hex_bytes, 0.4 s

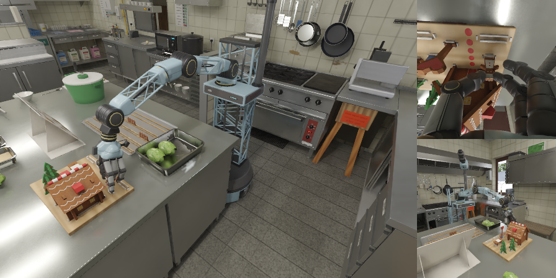R -433 680 678, -18 95 -26, 79 -2 -61, 12, tips 0 -12 176, 30 43 178, 0 23 178, -30 91 178. Base. Camera 794, 2 57 82, 100 -3 0

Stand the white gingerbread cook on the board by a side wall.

82782183B88779B7CEFFF800800800800800800800800800800800800800800800
